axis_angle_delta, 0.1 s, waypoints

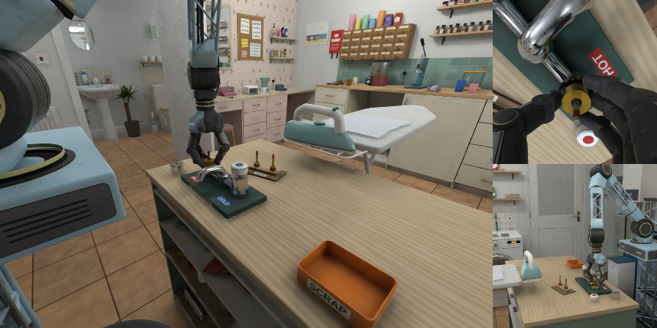R 512 199 79, 1 0 -100, -72 70 -1, 34, tips 0 -28 176, 30 18 176, 0 30 179, -30 18 176. Camera 129 -455 386, 59 70 -40, 76 -65 -1

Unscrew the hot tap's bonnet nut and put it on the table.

position: -0.1 0.1 0.0; rotation: 0.01 0.02 1.00 25.5; gripper: 1.9; thumb: 0.0 1.4 -0.5; index: 0.0 -0.1 0.0; middle: 0.0 -1.5 -0.4; ring: 0.0 -0.1 0.0
